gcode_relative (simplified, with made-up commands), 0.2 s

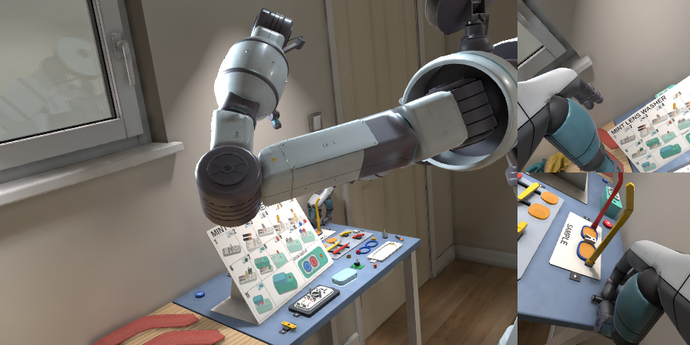R 835 -334 0, 2 4 -100, 28 96 5, 0, tips 24 43 132, 27 68 135, 9 54 86. L 536 272 560, 0 0 -100, -100 0 0, 119, tips 22 14 152, 30 -130 154, 6 -130 154. Base. Camera -348 1169 740, 69 -69 -24, -72 -68 -14

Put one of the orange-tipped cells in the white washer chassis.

T1 G91 G1 X-0.7 Y-1.7 Z13.5 A0.5 B0.0 C-0.5 S0.0
T1 M100 (thumb) 0.9 0.5 -0.2
T1 M100 (index) 1.0 -1.6 -0.9
T1 M100 (middle) 0.0 0.2 -2.8
